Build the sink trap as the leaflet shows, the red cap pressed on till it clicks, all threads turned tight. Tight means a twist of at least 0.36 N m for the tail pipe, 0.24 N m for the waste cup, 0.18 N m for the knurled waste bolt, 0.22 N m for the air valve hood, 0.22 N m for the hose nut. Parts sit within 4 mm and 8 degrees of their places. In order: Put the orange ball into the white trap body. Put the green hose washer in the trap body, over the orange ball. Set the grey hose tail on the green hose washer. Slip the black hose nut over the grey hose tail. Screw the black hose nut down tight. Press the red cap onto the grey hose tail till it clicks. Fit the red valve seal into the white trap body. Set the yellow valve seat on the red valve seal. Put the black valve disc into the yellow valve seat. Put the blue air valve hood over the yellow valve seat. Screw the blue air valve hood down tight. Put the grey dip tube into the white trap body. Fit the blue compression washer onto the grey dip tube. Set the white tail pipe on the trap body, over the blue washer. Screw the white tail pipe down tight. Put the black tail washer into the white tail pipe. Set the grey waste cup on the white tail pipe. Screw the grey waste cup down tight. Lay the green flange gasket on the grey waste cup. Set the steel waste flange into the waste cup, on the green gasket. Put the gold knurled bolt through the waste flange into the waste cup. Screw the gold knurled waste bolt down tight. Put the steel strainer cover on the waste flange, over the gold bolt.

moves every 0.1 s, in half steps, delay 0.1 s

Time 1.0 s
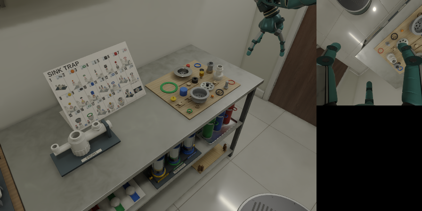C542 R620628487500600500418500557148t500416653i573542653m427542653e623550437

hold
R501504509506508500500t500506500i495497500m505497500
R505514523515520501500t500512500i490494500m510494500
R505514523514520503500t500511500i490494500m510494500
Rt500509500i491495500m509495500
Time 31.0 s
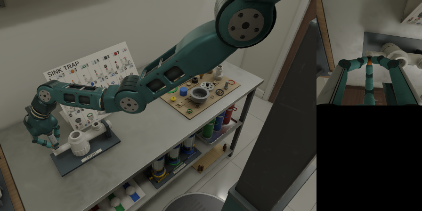C542 R397663377500600500596500529010t500487652i512507652m488507652e479600372

hold
hold
Rt500504498i495497498m504497498
Rt500502499i498499499m502499499
Rt500499500i501500500m499500500
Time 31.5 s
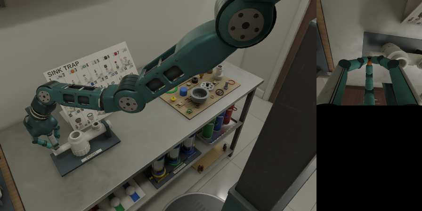C542 R397664377500600500596500529011t500487652i512507652m488507652e478599372

R500502500t500499500m499501500
Rt500498500i502501500m498501500
Rt500498500i502501500m498501500
Rt500498500i503502500
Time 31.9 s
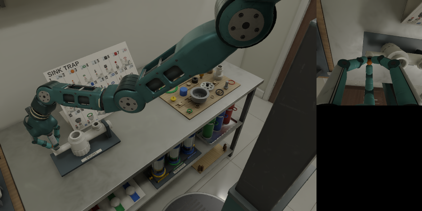C542 R397664377500600500596500529014t500485652i513507652m486508653e478599372

hold
hold
Rt500499500
hold
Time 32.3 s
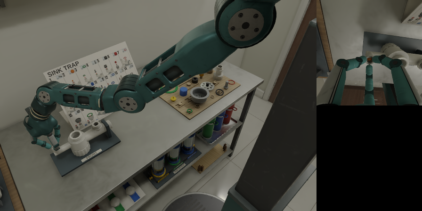C542 R397664377500600500596500529019t500483652i516509652m485509653e478599372

Rt500499500
Rm499500500
R502498501t500497500i501501500m498501500
R513490506t500493500i505503500m494504500
R528480511500504500500
R549474519500506500500
R567472527500508500500
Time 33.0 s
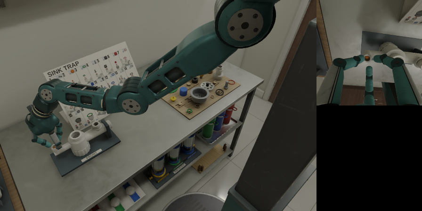C542 R399662378500600500596500528029t500477652i519511652m481511653e481602372

R581474534500512500500
R588474538500516500500
R594478540501518498500
R595482543499518497500
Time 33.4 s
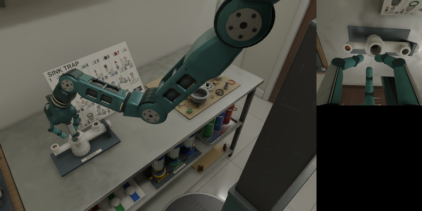C542 R416656385499600500598501520032t500476652i521512652m479512653e496613373

R597488545499520497500
R595494549501524498500
R595504549501526498500
R593510550501526498500
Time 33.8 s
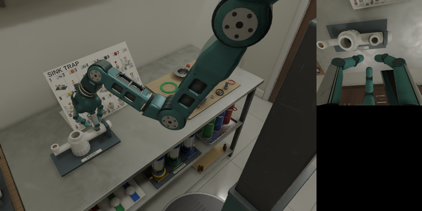C542 R436653395499600500600501504032t500475652i521512652m479512653e511620373

R590516552501528498500
R592520552501532498500
R590526552500532500500
R588528551500534500500
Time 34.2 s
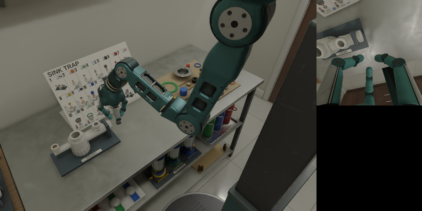C542 R456656406500600500599500483032t500475652i521512652m479512653e525624371

R587530548501534498500
R585530548501536498500
R581530546501536498500
R580528546501536498500
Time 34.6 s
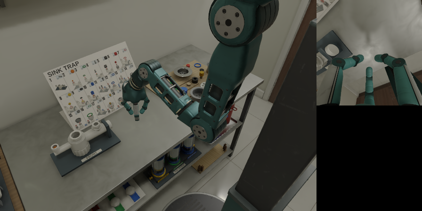C542 R475662416499600499591500459032t500475652i521512652m479512653e536626365

R578528543503534499500
R577528541503534499500
R577528541501534498500
R577526541501536498500
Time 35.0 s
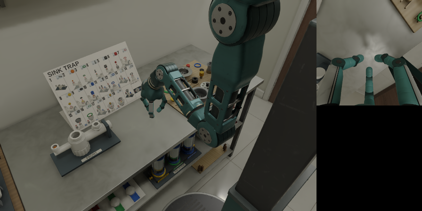C542 R492668426499600500577500436032t500475652i521512652m479512653e541626360

R577526541501536498500
R578526539500536500500
R580524539502534501500
R581524540503534499500
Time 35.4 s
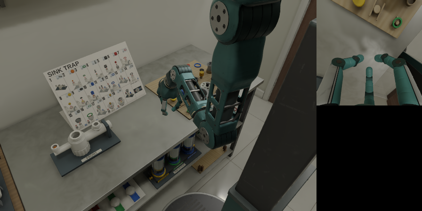C542 R509674434499600499557500418032t500475652i521512652m479512653e541626359

R578524539501532498500
R572522537501530498500
R561520531501524498500
R551516525501520498500
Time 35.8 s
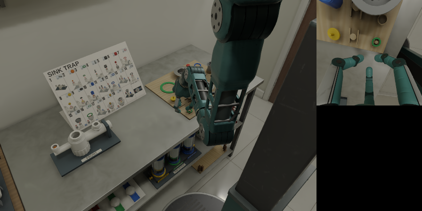C542 R526679442499600500536500407032t500475652i521512652m479512653e540626361

R535514516501514498500
R520512509
R509508505501502498500
hold
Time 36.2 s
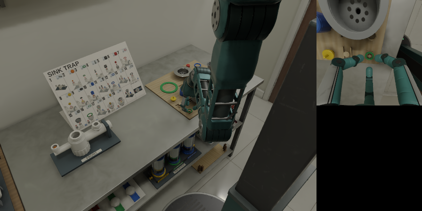C542 R534682446500600500526500404032t500475652i521512652m479512653e540626363

hold
hold
hold
R500506500500508500500
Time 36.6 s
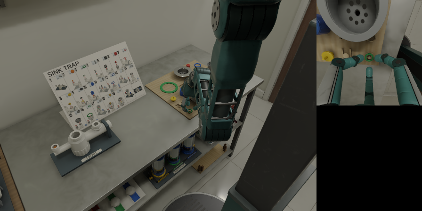C542 R534683447500600500526500403032t500475652i521512652m479512653e540626364

R500512500502514501500
R500516500502512501500
R500516500500504500500
R500516500
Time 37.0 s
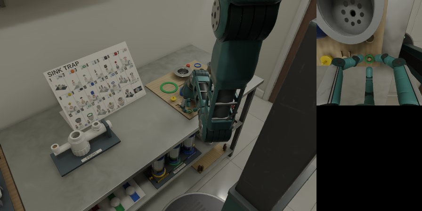C542 R534685447500600501519501402032t500475652i521512652m479512653e540626363

R500514500
R500510500
R500506500
hold
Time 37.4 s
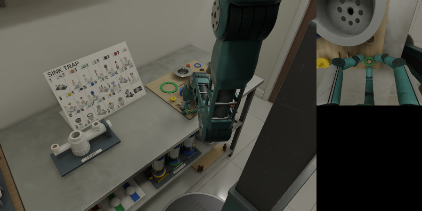C542 R534688447500600500519500402032t500475652i521512652m479512653e540626363

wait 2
Rt500505500i496498500m505497500
hold
Rt500505500m505497500
Rt500501500m505497500
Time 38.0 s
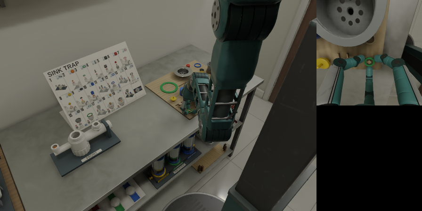C542 R534688447500600500519500402026t500479653i519511652m482510653e540626363

Rt500503499i497498499m504498498
R500502500t500505497i494496497m506497496
Rt500505498m505497497
Rt500503499i496497498m503498498
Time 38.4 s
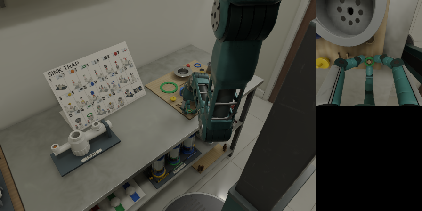C542 R534688447500600500519500402024t500480652i518511652m484509652e540626363

hold
hold
R498492499
R495484496
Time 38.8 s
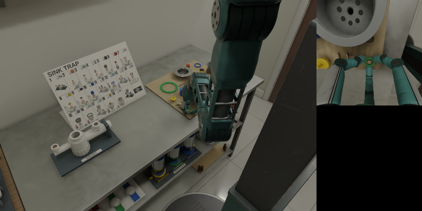C542 R534688447500600500519500402024t500480653i518510652m484510652e540626363

R483484488500494500500
R472486478500488500500
R458486469500482500500
R446484461500478500500t500504498i496497498
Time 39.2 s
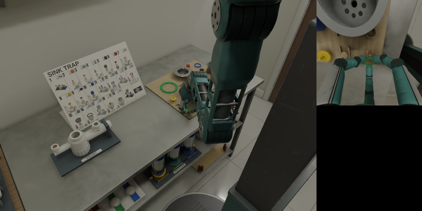C542 R531685444500600501523501403024t500480653i518510652m483510652e540626361

R437480456500472500500i496497498
R429476453500468500500i495497498m504498498
R428476450497466501500m505497498
R429476453497466501500i495496498
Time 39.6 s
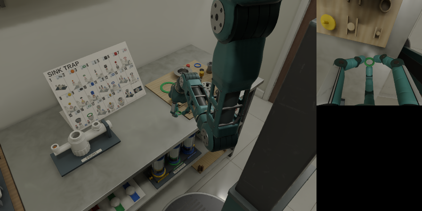C542 R518681435501600501542501409024t500480652i518510652m483510652e542626355

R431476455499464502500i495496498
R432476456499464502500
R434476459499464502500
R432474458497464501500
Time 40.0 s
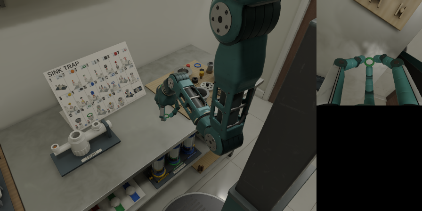C542 R503676425500600501564500423023t500480652i518510652m484509652e544626353

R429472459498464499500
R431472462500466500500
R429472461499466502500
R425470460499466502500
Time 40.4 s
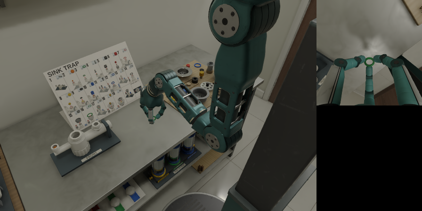C542 R488670416501600501582500443022t500481652i517510652m484509652e544626357

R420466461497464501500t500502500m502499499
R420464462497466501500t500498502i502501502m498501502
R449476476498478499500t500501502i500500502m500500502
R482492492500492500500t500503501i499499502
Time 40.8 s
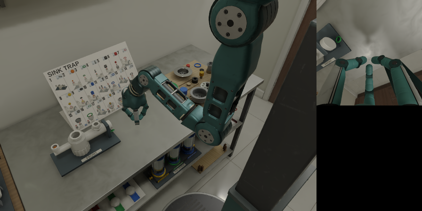C542 R471663408500600500594500466014t500484651i513508651m488507651e537626363

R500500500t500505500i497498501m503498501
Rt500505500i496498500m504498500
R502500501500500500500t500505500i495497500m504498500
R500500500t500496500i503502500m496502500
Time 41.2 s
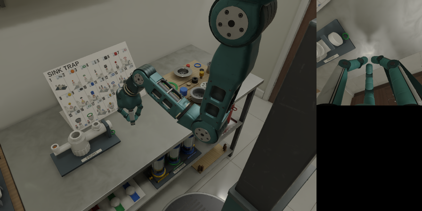C542 R469662407500600500595500469009t500488652i512507653m489506653e536626364

Rt500489500i509505500m490506500
Rt500487500i514508500m486508500
Rt500486500i515509500m485509500
Rt500483500i516509500m484509500
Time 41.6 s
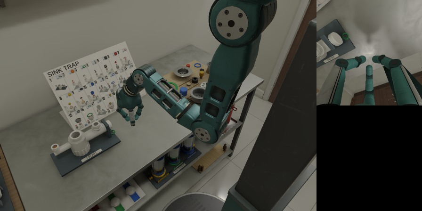C542 R469662407500600500595500470024t500480653i518510653m482510652e536626364

R500500500t500482500i516510500m483510500
Rt500480500i517510500m483510500
Rt500480500i517510500m484509500
Rt500481500i516509500m484509500
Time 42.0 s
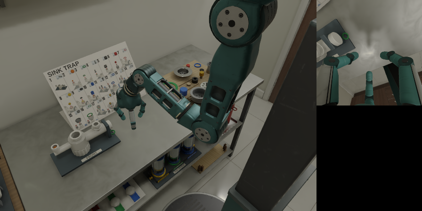C542 R469662407500600500595500470069t500458653i537521653m463521653e536626364

Rt500483500i516509500m484509500
Rt500483500i516509500m484509500
Rt500482500i515509500m484509500
Rt500482500i512507500m484509500
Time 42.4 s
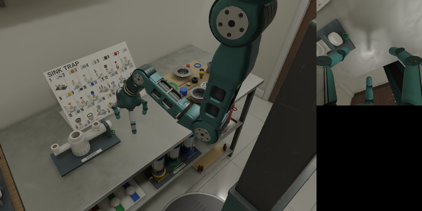C542 R469662407500600500595500470115t500434653i557533653m443533653e536626364

Rt500490500i511506499
Rt500495500i507504499
Rt500497499
Rt500496499
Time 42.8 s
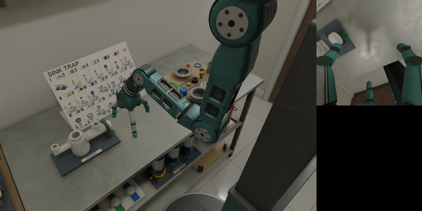C542 R469662407500600500595500470148t500418653i572541653m427542653e536626364

Rt500499500
hold
Rt500501500m499500499
Rt500495497i505503498m495503497
Rt500486491i512507492m487507492
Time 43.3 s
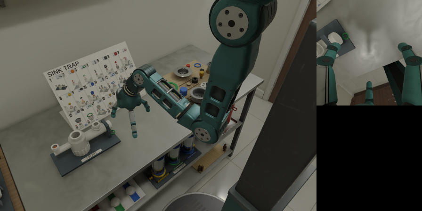C542 R469662407500600500595500470148t500415652i573542652m427542653e536626364

Rt500481488i518510488m482510488
Rt500485488i517510487m483510487
hold
Rt500496495
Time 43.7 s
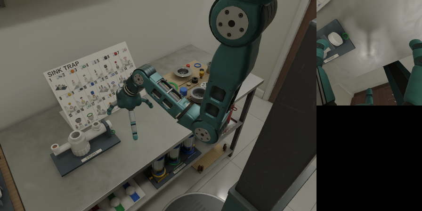C542 R469662407500600500595500470148t500396639i591553640m409553640e536626364

Rt500497497
hold
R501502503500498500500
R507508511500492500500
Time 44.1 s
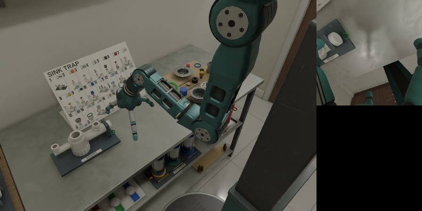C542 R469662407500600500595500470148t500392635i594554637m406554637e536626364

R513514519499484502500
R516522527499478502500
R519528532500474500500
R516532535501470498500
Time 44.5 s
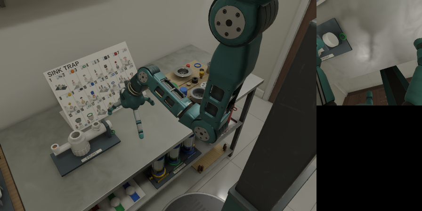C542 R472666411500600500598500482148t500392635i594554637m406554637e536626365

R511536535500466500500
R505538535500466500500
R501538534500466500500
R499540534500466500500
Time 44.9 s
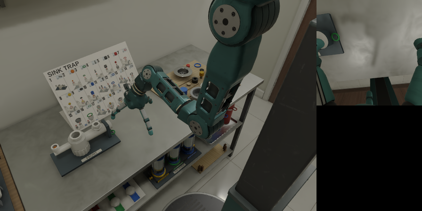C542 R474674419500600500600500507148t500392635i594554637m406554637e534626369

R497538533500466500500
R494534530500468500500
R492530525500472500500
R490524518500478500500
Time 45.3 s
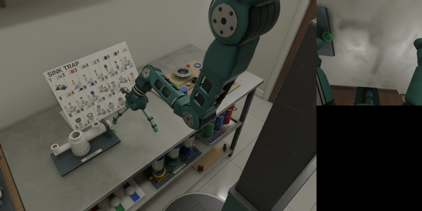C542 R473681425500600500595500531148t500392635i594554637m406554637e529624377

R490520511502484501500
R490520505502490501500
R490520499500494500500
R489518494
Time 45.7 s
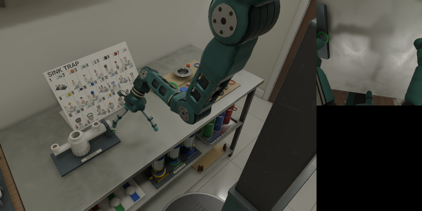C542 R471686428500600500591500541148t500392635i594554637m406554637e526623381

R492516493
R495510496
hold
hold
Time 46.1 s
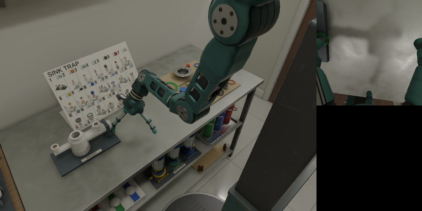C542 R469689426500600500591500541148t500392635i594554637m406554637e525622382

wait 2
R494504498
R489508494
R489510494
R491510495
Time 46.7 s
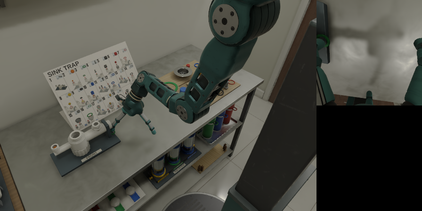C542 R468690426500600500591500541148t500393636i594554637m406554637e524622382

R493510496t500498499
R494508498
R499504497t500497499
Rt500498499
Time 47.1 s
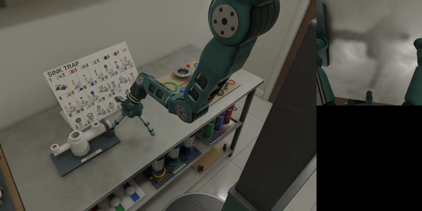C542 R467692425500600500591500541148t500392636i594554637m406554637e524622382

R506500494t500498499
R508500488
R511500485t500500499
R513500481
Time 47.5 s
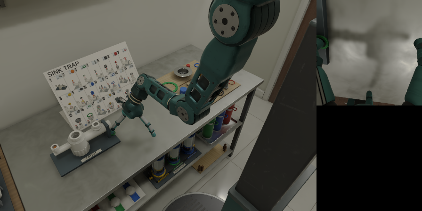C542 R468692424500600500591500541148t500390635i594554637m406554637e525623381

R513500479t500501500
R513500479
R516500478t500501501
R516500478
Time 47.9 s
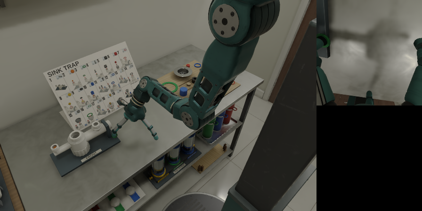C542 R471692419500600500591500541148t500391635i594554637m406554637e528624377

R513500479
R510502482
R509502486
R508500490
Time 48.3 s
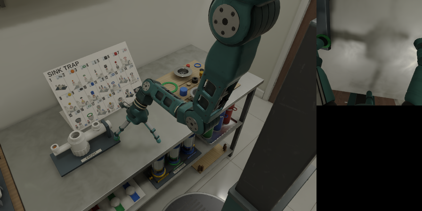C542 R474692415500600500591500541148t500391635i594554637m406554637e531625372

R504500495
hold
R497494501
R499486502
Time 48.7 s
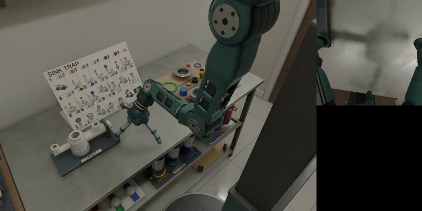C542 R475692414500600500591500541148t500391635i594554637m406554637e532625371

R501474503
R503468503
R503470503
R503476503
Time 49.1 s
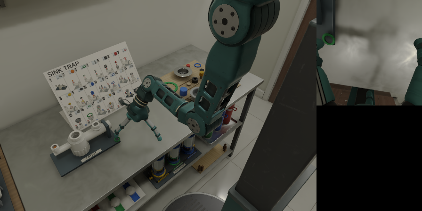C542 R475686415500600500591500541148t500392635i594554637m406554637e532625371

hold
hold
R500500500
hold
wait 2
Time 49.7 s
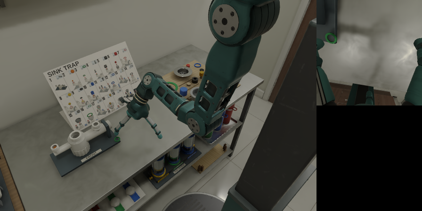C542 R475684415500600500591500541148t500392635i594554637m406554637e532625371

Rt500501501i499500501m501500501
Rt500507506i494497505m506497505
Rt500515512i487492511m513492511
Rt500518513i482489513m518490513
Rt500515510i484491510m516491510
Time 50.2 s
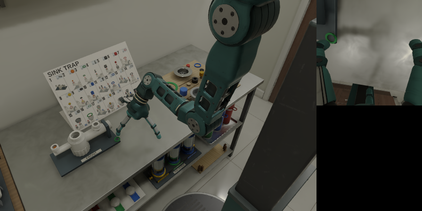C542 R475684415500600500591500541148t500402644i586550644m414550645e532625371

hold
hold
Rt500502501i498499501
Rt500502501
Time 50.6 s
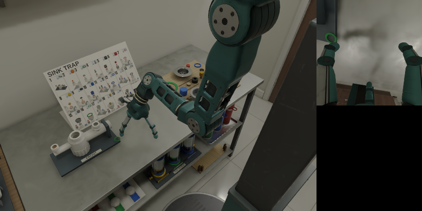C542 R475684415500600500591500541148t500414652i574543652m426543652e532625371

R498500499t500507501i494497501m506497501
R496500499t500512500i490494500m511494500
R492500497t500511500i490494500m511494500
R491500497500498500500t500509500i491495500m509495500
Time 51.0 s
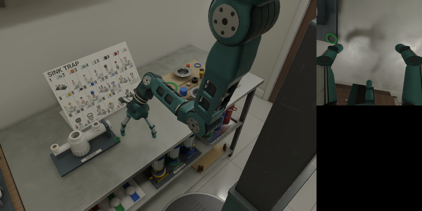C542 R475684415500600500591500541135t500424653i565538653m435538653e532625371

R489500494t500506500i490494500m510494500
R489498494t500505500i490494500m510494500
R489500494t500506500i490494500m510494500
R487500496t500507500i490494500m510494500
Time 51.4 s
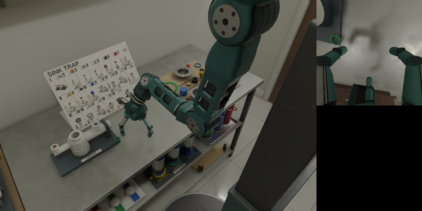C542 R472684414500600500591500542111t500433653i554531653m447531653e531625371

R485500495499498502500t500508500i490494500m510494500
R485500493t500508500i490494500m510494500
R485502493500498500500t500509500i490494496m510494496
R484502492t500509500i490494491m510494491
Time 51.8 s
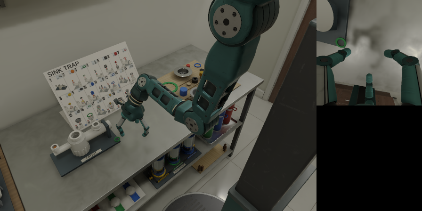C542 R469684413500600500590500543086t500442653i542524653m459524652e530625372

R484500492500498500500t500509499i490494487m510494486
R482500492t500510498i490494488m510494488
R482500492t500512492i490494492m510494492
R484502492500498500500t500511489i492495496m503498497
